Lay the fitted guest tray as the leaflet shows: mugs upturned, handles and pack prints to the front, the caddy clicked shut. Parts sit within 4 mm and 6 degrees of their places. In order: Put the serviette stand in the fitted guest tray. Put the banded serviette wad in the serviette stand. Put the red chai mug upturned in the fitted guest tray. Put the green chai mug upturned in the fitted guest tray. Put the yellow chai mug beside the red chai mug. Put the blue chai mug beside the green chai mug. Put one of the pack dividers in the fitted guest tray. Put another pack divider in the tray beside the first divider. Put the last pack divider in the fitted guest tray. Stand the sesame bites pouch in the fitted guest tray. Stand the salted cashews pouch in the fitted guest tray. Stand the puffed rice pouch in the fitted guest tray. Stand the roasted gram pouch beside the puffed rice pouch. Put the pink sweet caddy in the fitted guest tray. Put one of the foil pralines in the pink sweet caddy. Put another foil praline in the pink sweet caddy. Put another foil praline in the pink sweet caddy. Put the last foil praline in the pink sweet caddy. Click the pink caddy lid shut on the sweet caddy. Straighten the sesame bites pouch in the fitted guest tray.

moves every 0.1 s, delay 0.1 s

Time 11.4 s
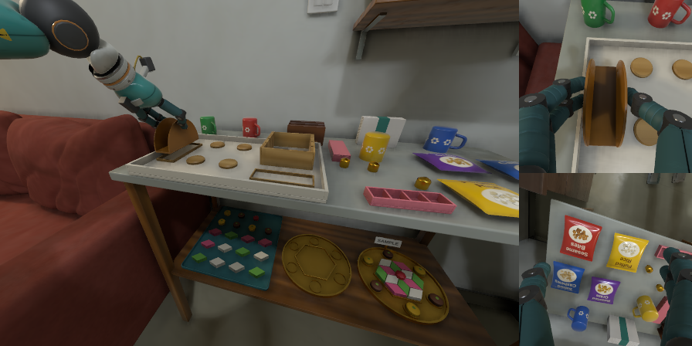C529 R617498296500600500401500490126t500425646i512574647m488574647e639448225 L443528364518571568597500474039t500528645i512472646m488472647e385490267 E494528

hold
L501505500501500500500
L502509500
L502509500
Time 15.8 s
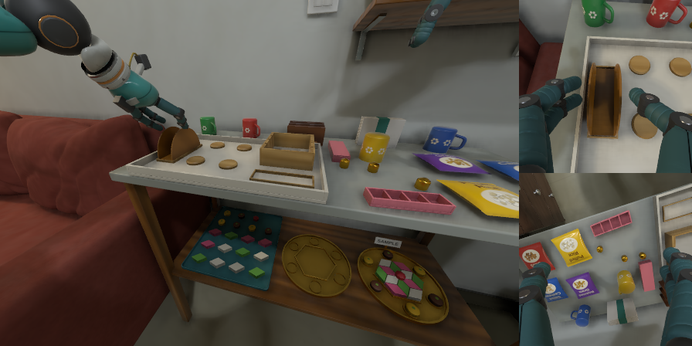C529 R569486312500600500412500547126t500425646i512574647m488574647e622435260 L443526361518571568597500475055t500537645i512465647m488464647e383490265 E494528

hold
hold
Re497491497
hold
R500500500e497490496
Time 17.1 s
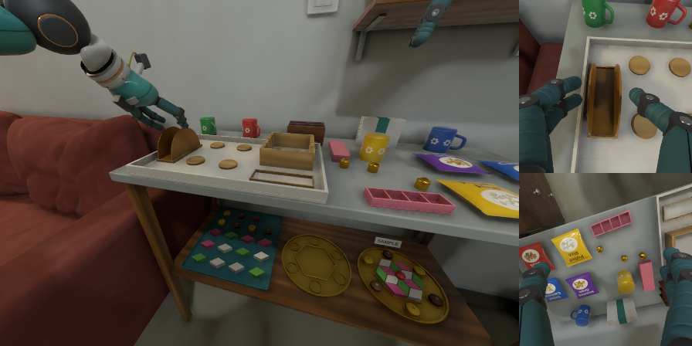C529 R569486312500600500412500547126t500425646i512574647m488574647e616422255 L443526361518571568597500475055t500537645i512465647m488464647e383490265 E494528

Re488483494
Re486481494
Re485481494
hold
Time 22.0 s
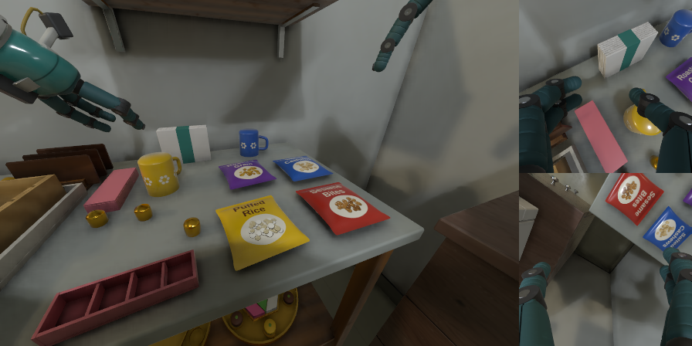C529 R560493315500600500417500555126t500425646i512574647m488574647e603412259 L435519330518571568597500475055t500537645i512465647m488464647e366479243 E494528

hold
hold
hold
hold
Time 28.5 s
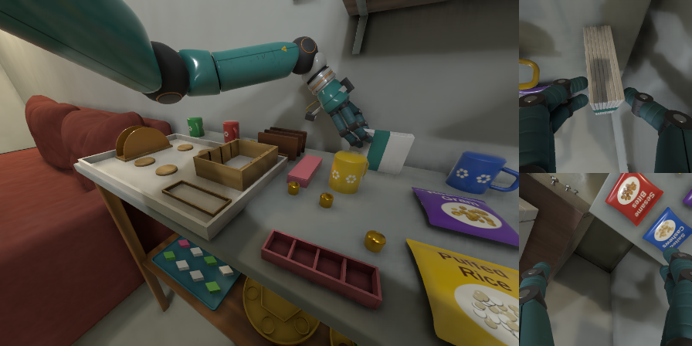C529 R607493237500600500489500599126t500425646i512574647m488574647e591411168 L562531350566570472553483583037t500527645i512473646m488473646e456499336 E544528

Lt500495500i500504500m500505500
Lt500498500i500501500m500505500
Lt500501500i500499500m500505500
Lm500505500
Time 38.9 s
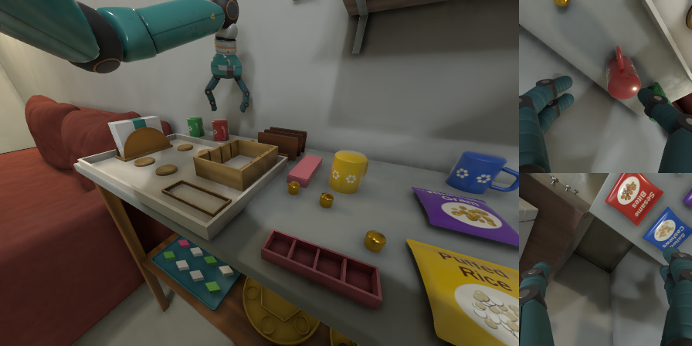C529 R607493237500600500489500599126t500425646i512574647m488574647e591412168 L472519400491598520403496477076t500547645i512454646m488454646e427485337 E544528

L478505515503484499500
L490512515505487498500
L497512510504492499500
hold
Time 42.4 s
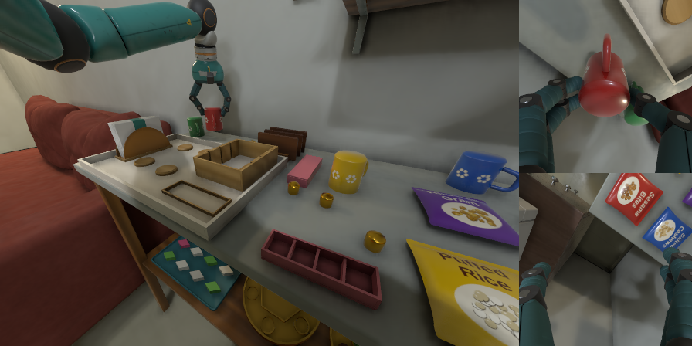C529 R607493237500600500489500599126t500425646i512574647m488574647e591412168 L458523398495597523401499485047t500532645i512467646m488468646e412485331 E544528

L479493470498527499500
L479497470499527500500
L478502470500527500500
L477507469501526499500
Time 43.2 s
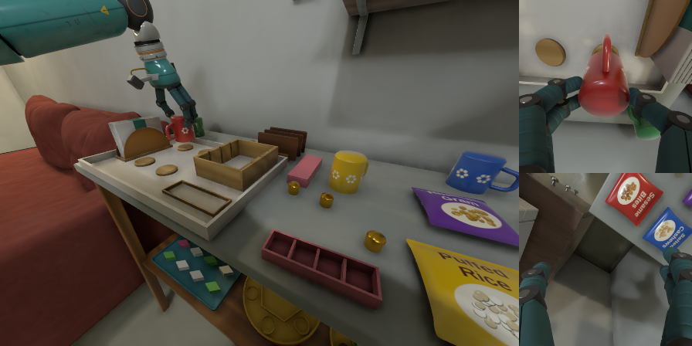C529 R607493237500600500489500599126t500425646i512574647m488574647e591412168 L442528375513597521414501551047t500532645i512467646m488468646e388492309 E544528

L500500500
L500500500499499501500
hold
hold
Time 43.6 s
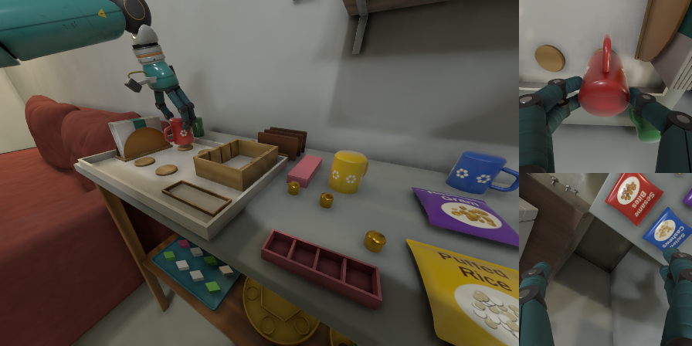C529 R607493237500600500489500599126t500425646i512574647m488574647e591412168 L442528375512597520414500551047t500532645i512467646m488468646e388491309 E544528

L499504499
L499508498499500500500
L499509498
L500507500e501507498
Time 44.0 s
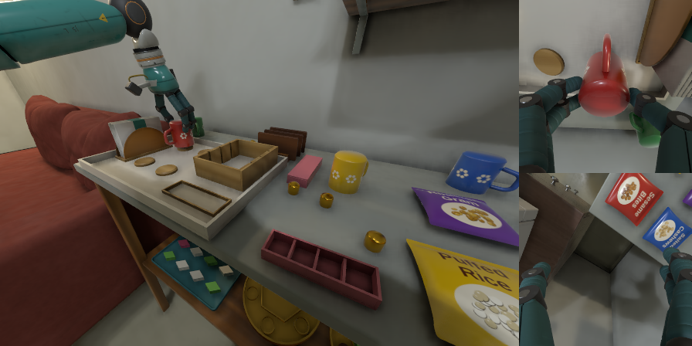C529 R607493237500600500489500599126t500425646i512574647m488574647e591412168 L441531375512597520414501551047t500532645i512467646m488468646e388493308 E544528

L500507500
L500506500
L500503500
hold
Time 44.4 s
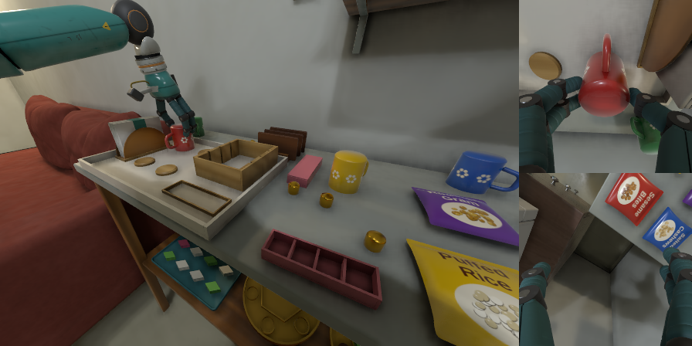C529 R607493237500600500489500599126t500425646i512574647m488574647e591412168 L441533375512597520414501551047t500532645i512467646m488468646e388494308 E544528

hold
Lt500489497i500509498m500509498
Lt500501500i500501500m500501500
Lt500501500i500499500m500499500
Lt500502500i500497500m500497500
L500500500t500502500i500496500m500496500
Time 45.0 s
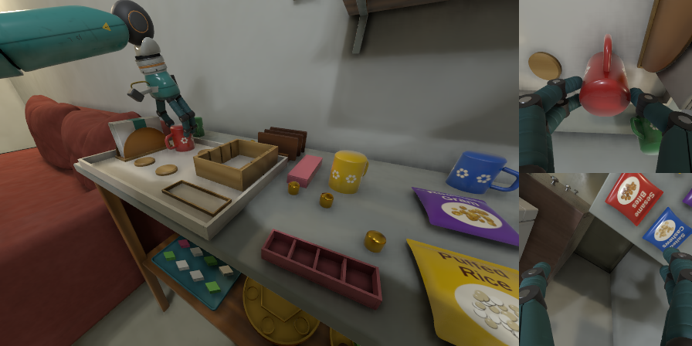C529 R607493237500600500489500599126t500425646i512574647m488574647e591412168 L441533375512597520414501551052t500535645i512465647m488466647e388494308 E544528

Lt500508500i500492500m500491500
Li500494500m500493500
hold
hold
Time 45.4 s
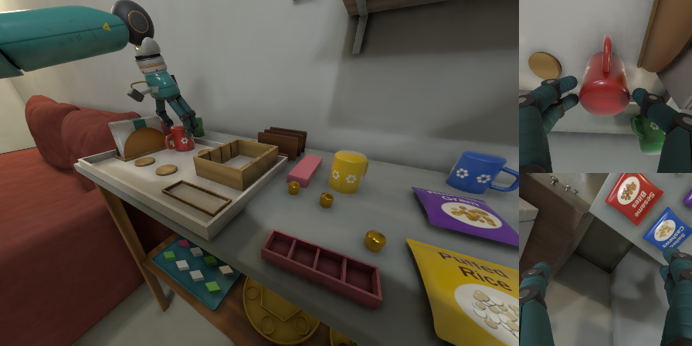C529 R607493237500600500489500599126t500425646i512574647m488574647e591412168 L441533375512597520414501551066t500542645i512459647m488459647e388494308 E544528

hold
L500495499
L499487499
L499481498
L499481498
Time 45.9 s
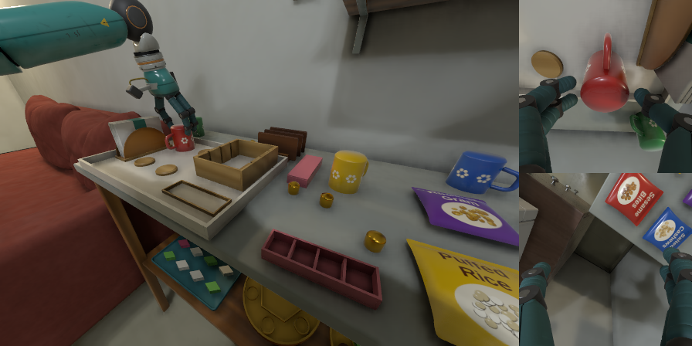C529 R607493237500600500489500599126t500425646i512574647m488574647e591412168 L441530374512597520414501551067t500543645i512459647m488459647e388493309 E544528

L499485499
hold
hold
hold
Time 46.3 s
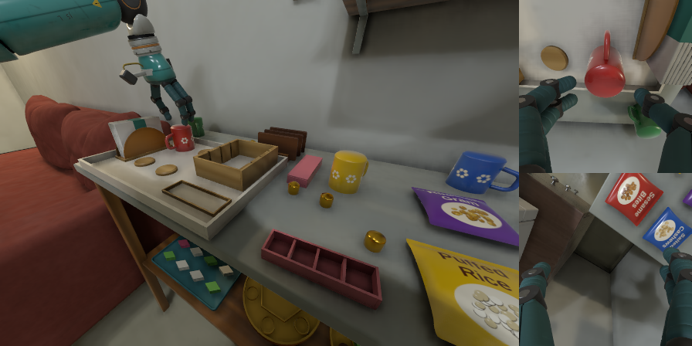C529 R607493237500600500489500599126t500425646i512574647m488574647e591412168 L441525374512597520414501551067t500543645i512459647m488459647e387491309 E544528

L500500500
L500497501t500504500i500496500m500496500
L502484510500499500500i500495500m500495500
L504472521500497500500t500504500
L502473535500496500500
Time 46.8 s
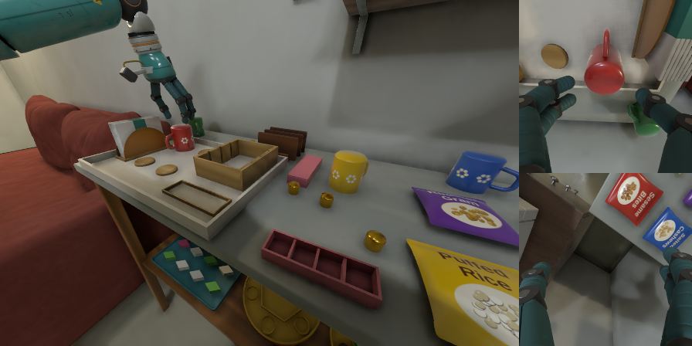C529 R607493237500600500489500599126t500425646i512574647m488574647e591412168 L442520377512597520413501550073t500546645i512455647m488455647e390486314 E544528

L498482546500495500500
L496490552501494500500
L495497554501493500500e528481525
L493505552501493500500e531490523
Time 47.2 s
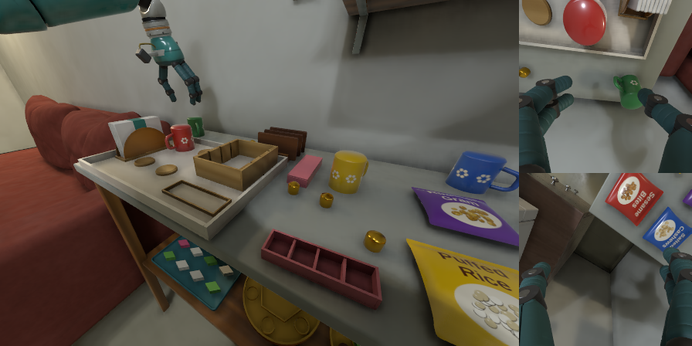C529 R607493237500600500489500599126t500425646i512574647m488574647e591412168 L441513397510597520409501543076t500547645i512454647m488454647e400476325 E544528

L493512548502494500500e533496523
L494519539502496500500e529499518
L496526528501497500500e524506513
L498521515
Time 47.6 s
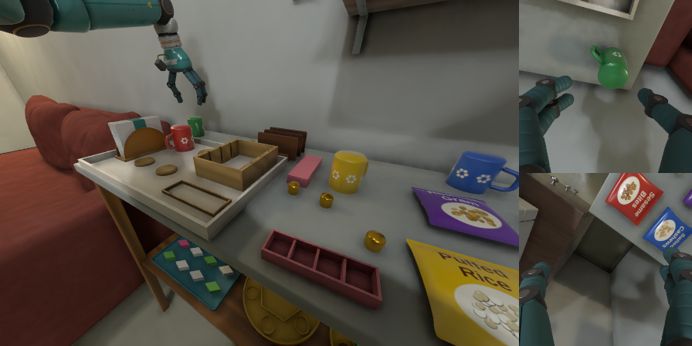C529 R607493237500600500489500599126t500425646i512574647m488574647e591412168 L438519416509597522406501535076t500547645i512454647m488454647e413475333 E544528

L500510505
L500500501
hold
L500502500
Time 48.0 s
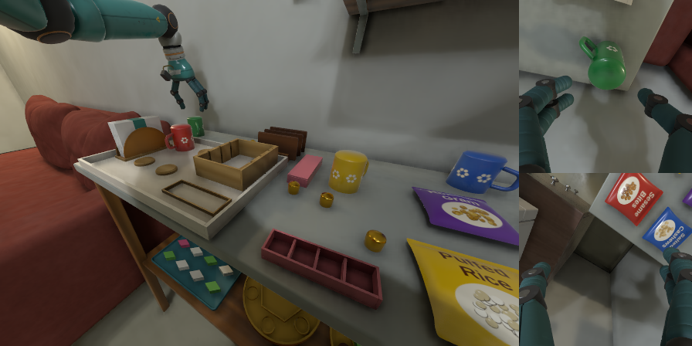C529 R607493237500600500489500599126t500425646i512574647m488574647e591412168 L438523419509597522406500535076t500547645i512454647m488454647e415476334 E544528

L500512501500499500500
L499524502500498500500
L498529502500498500500
L499526501500498500500
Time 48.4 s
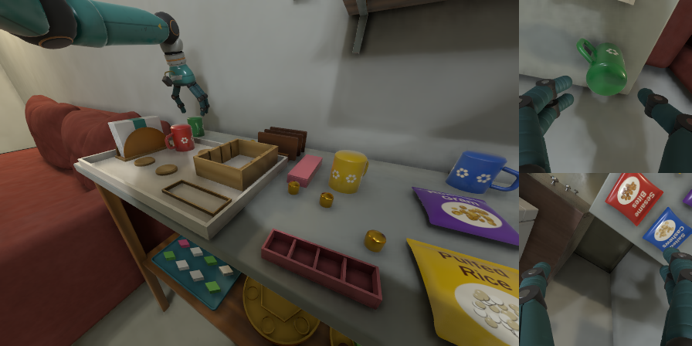C529 R607493237500600500489500599126t500425646i512574647m488574647e591412168 L437530419508597523406500533076t500547645i512454647m488454647e415480333 E544528

L500516500
L500505500
hold
L500500500
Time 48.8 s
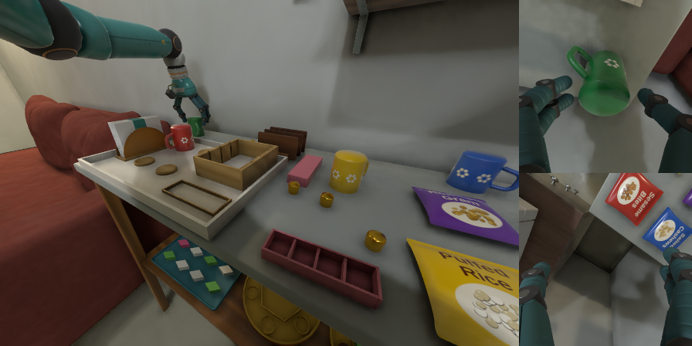C529 R607493237500600500489500599126t500425646i512574647m488574647e591412168 L437536419508597523405500532076t500547645i512454647m488454647e415482333 E544528

Lt500497500i500503500m500503500
Lt500494500i500505500m500505500
Li500505500m500505500
Lt500495500i500505500m500505500
Lt500495500i500505500m500505500
Lt500495500i500505500m500505500
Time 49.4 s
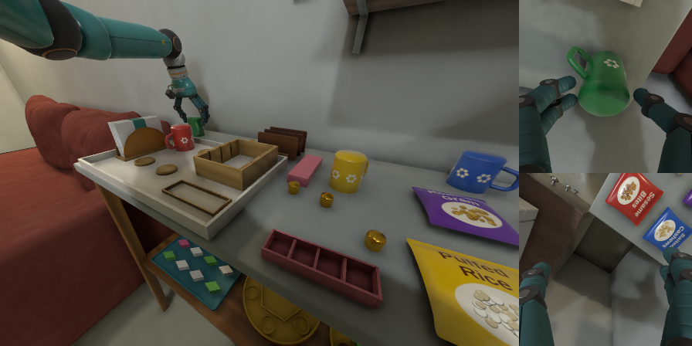C529 R607493237500600500489500599126t500425646i512574647m488574647e591412168 L437536419508597523405500532064t500541645i512460647m488460647e415482333 E544528

Lt500495500i500505500m500505500
Lt500495500i500505500m500505500
Lt500495500i500505500m500505500
Lt500495500i500505500m500505500
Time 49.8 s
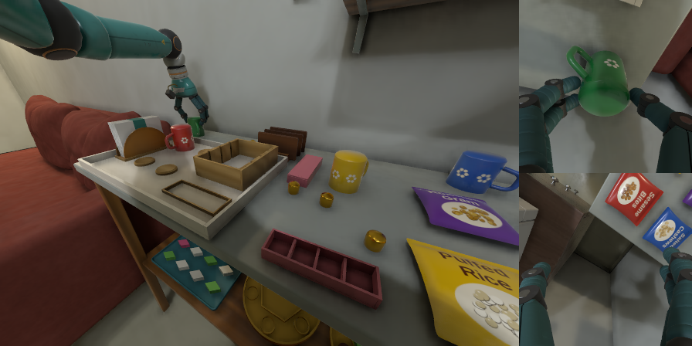C529 R607493237500600500489500599126t500425646i512574647m488574647e591412168 L437536419508597523405500532053t500535645i512465647m488465647e415482333 E544528

Lt500501500i500499500m500505500
Lt500494499i500505499m500504499
Lt500485497i500511498m500510498
Lt500477493i500518496m500516496
L500499500
L501491501501501502500t500477493i500519496m500518496
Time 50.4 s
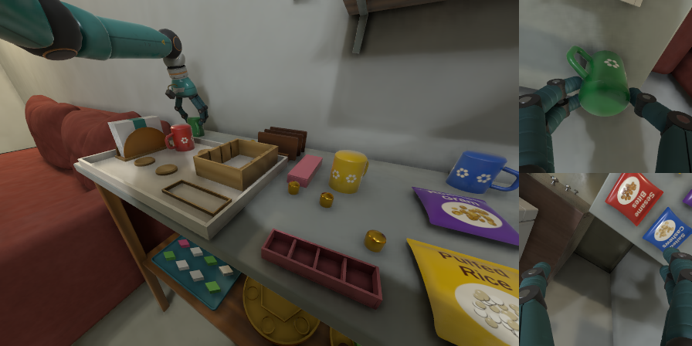C529 R607493237500600500489500599126t500425646i512574647m488574647e591412168 L437536419508597523405500532048t500532645i512466646m488468646e415482333 E544528

L503479501501502505500t500478494
L504469492500505511500
L504464480500508518500
L502466468499512519500
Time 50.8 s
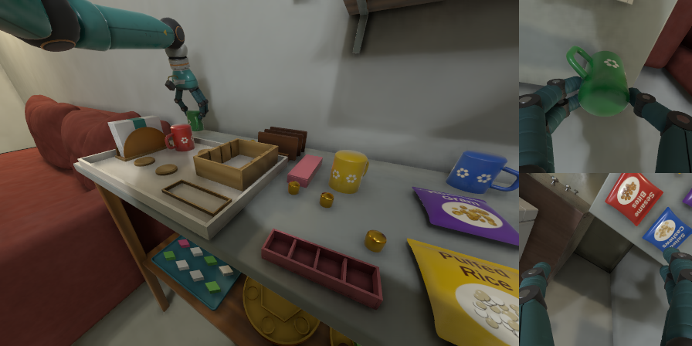C529 R607493237500600500489500599126t500425646i512574647m488574647e591411168 L438526417497597523408489537048t500532645i512466646m488468646e413475333 E544528

L500471460497516517500
L500475456495518514500e477473486
L502479455492518510500
Re499498501 L503484455491516506500e482483486
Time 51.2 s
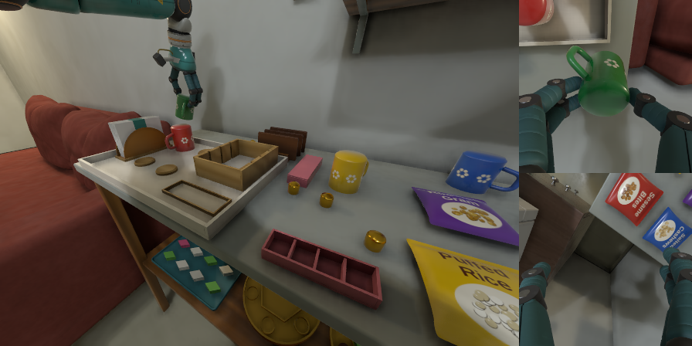C529 R606494237500600500489500599126t500425646i512574647m488574647e591411168 L438514400479595522425470558048t500532645i512466646m488468646e403464327 E544528

Re499501500 L502491455490513503500e482499487
Re499501498 L500493453490511500500e480507485
Re500501498 L498496452490510497500e478508482
Re500500499 L495499451491511496500e475509478
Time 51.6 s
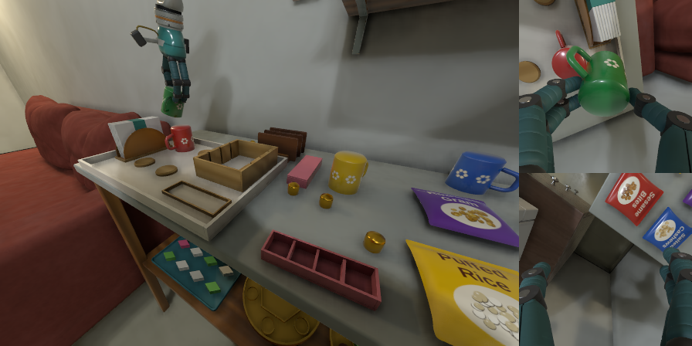C529 R607493237500600500489500599126t500425646i512574647m488574647e591411168 L438509379480597514438476575048t500532645i512466646m488468646e395464320 E544528

Re500500499 L492503451491511494500e472511474
Re500500499 L487509453492512492500e469513468
Re500500499 L481516456493513489500e465515459
L478522465496514486500e466517451
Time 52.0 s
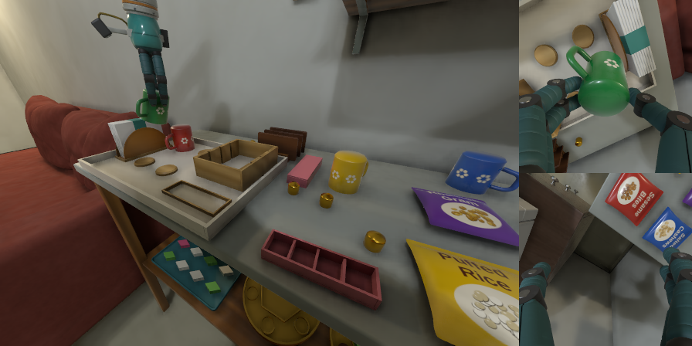C529 R607493237500600500489500599126t500425646i512574647m488574647e591411168 L434512358491599506452491587048t500532645i512466646m488468646e381470306 E544528

L477528476499516483500e470527449
L482531486501515482500e480533455
L489530495502511483500e489532465
L495520500502507489500e496523480
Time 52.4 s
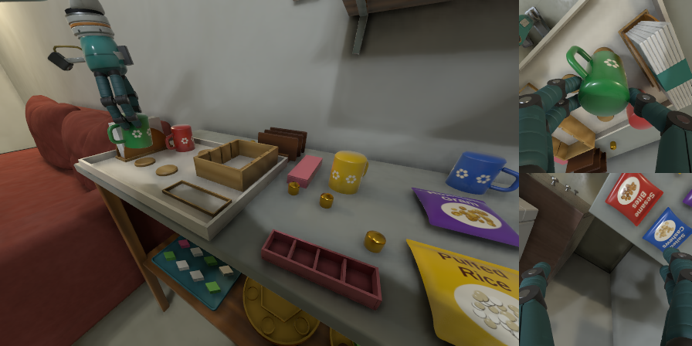C529 R607493237500600500489500599126t500425646i512574647m488574647e591411168 L426524349517598504471501596048t500532645i512467646m488468646e372483287 E544528

L498509500501503495500
hold
hold
L500500500
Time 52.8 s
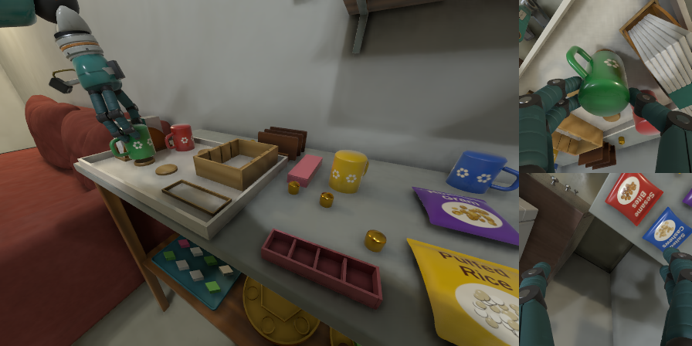C529 R607493237500600500489500599126t500425646i512574647m488574647e591411168 L426528349525597505475502597048t500532645i512467646m488468646e372485285 E544528

L500504500500500501500
L500508499500501502500
L500509499
L500507499
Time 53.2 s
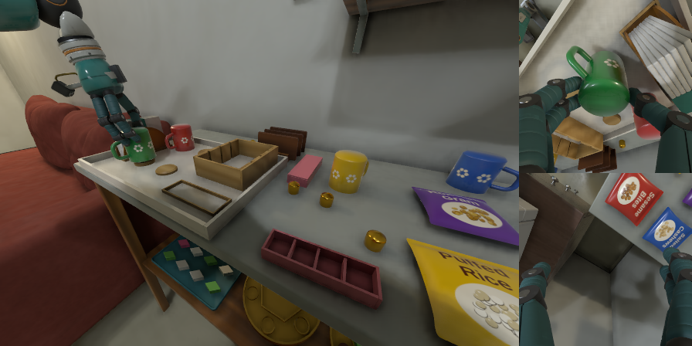C529 R607493237500600500489500599126t500425646i512574647m488574647e591411168 L426530349523597504476501597048t500532645i512467646m488468646e372486285 E544528

L500506500
L500506500
hold
hold
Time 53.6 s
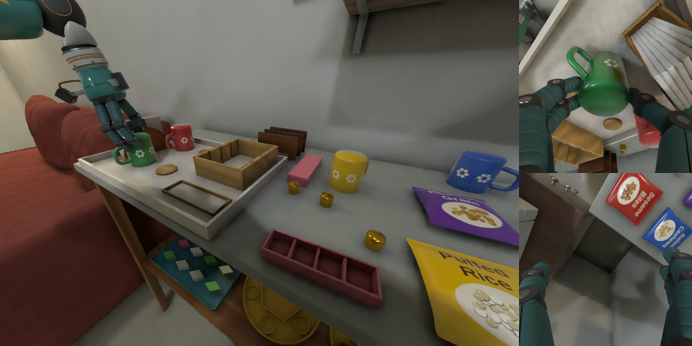C529 R607493237500600500489500599126t500425646i512574647m488574647e591411168 L426533349523597504476501597048t500532645i512467646m488468646e372487285 E544528

hold
L500500500t500489498i500510499m500509499
Lt500501500i500501500m500501500
Lt500501500i500499500m500499500
Lt500502500i500497500m500497500
Lt500503500i500496500m500496500
Lt500508500i500492500m500492500
Lt500508500i500494500
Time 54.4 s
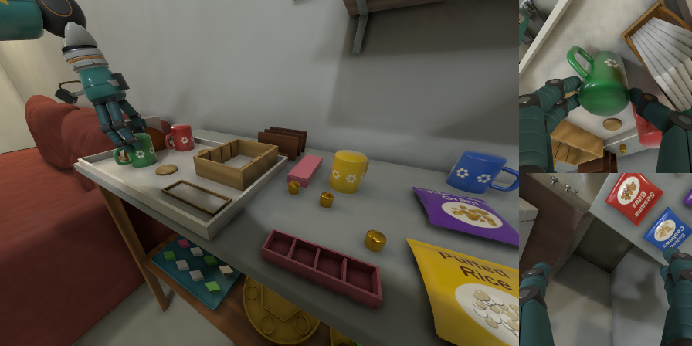C529 R607493237500600500489500599126t500425646i512574647m488574647e591411168 L426533349523597504476501597055t500536645i512463647m488465647e372487285 E544528

Lt500505500i500497500
hold
hold
L500495500
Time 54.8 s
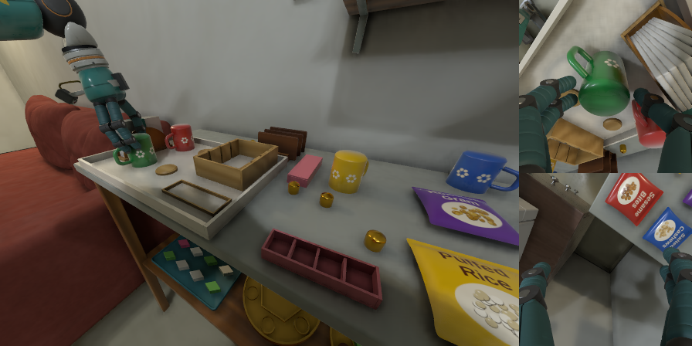C529 R607493237500600500489500599126t500425646i512574647m488574647e591411168 L426533349523597504476501597066t500542645i512459647m488459647e372487285 E544528

L499487500
L498481499
L498480499
L498486500
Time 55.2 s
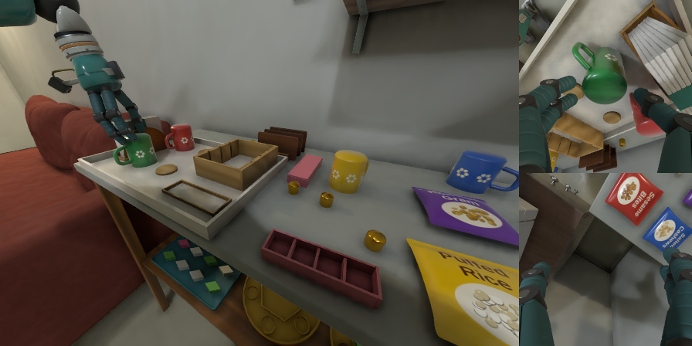C529 R607493237500600500489500599126t500425646i512574647m488574647e591411168 L425526349523597505476501597066t500542645i512459647m488459647e371484285 E544528

L499494500
hold
hold
L508490498507502495500t500505500i500495500m500495500
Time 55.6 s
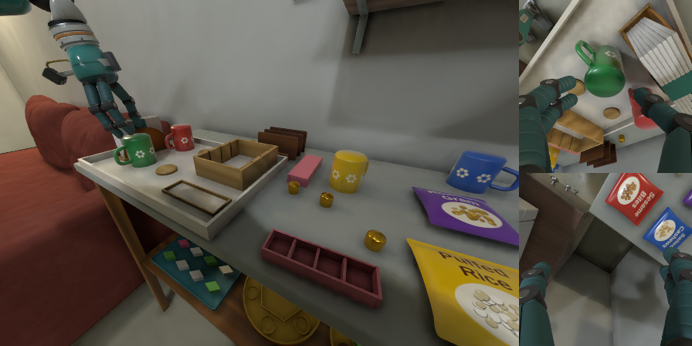C529 R607493237500600500489500599126t500425646i512574647m488574647e591411168 L425524348523597504476501597066t500542645i512459647m488459647e371484285 E544528

L519480495514504490500
L531480492515505488500i500496500m500496500
L541484490513507488500
L547488490511508489500
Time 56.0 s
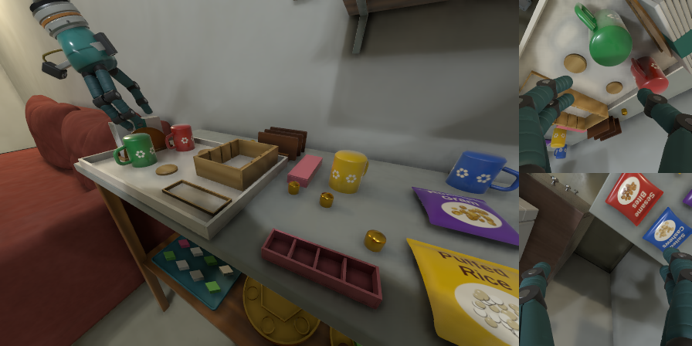C529 R607493237500600500489500599126t500425646i512574647m488574647e591411168 L438516346540589521483484597075t500547645i512454647m488454647e371491280 E544528

L548491491509509491500
L549493490507510492500
L549494490505510493500
L549496491504510494500
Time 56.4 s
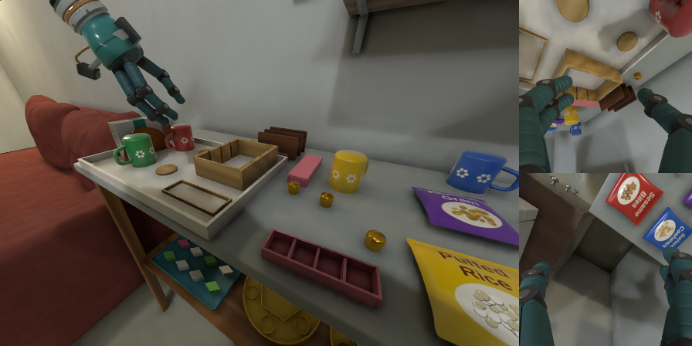C529 R607493237500600500489500599126t500425646i512574647m488574647e591411168 L460512342553581524494475597075t500547645i512454647m488454647e375495286 E544528

L549497491504511494500
L549498491503511494500
L549498490502511495500
L549499491501511496500
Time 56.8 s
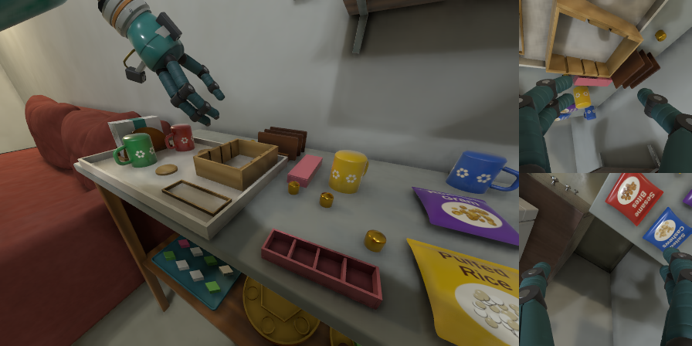C529 R607493237500600500489500599126t500425646i512574647m488574647e591411168 L482511337563576519507470595075t500547645i512454647m488454647e382495299 E544528

L549501491500511496500
L549502491500510496500
L548502490499510497500
L549503490498510497500
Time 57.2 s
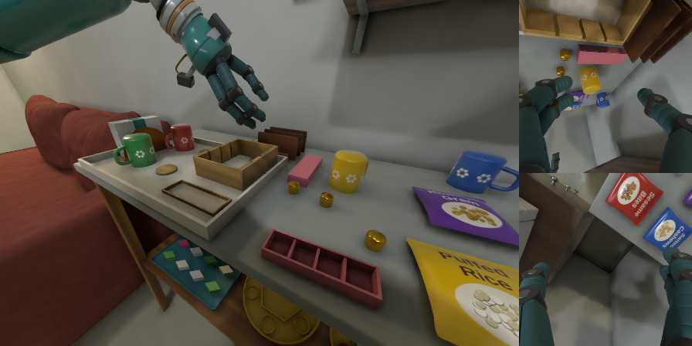C529 R607493237500600500489500599126t500425646i512574647m488574647e591411168 L504512333569572508521470593075t500547645i512454647m488454647e393490316 E544528

L549504491496509497500e540496533
L549506491495508499500e545507530
L549508492493507500500
L549511492490506501500
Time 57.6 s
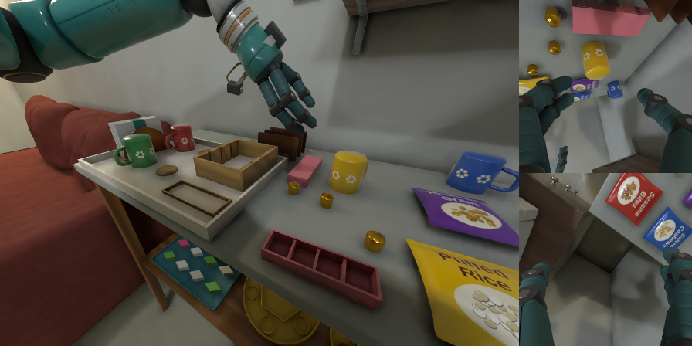C529 R607493237500600500489500599126t500425646i512574647m488574647e591411168 L525515328570571494532477592076t500547645i512454647m488454647e412492329 E544528

L546514491487506503500
L535517493486504505500
L523518495486503506500
L511512497490501503500
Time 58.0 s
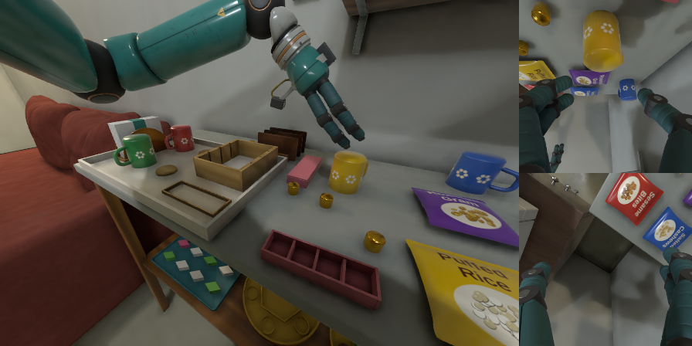C529 R607493237500600500489500599126t500425646i512574647m488574647e590411168 L541522325564573474540498592076t500547645i512454647m488454647e432500334 E544528

L503504499496500501500
L500500500500500500500
hold
L500501500501500501500
